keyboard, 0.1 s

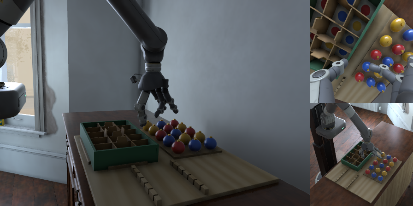R -2 200 837, 2 100 5, 60 -5 80, 58, tips 0 -51 176, 30 124 157, 0 30 160, -30 122 160. Base. Camera 1277, 1 17 99, 100 -5 0

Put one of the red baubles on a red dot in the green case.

> d6 f1 w8 q2 x22 thumb 0 4 -5 middle 0 -3 0
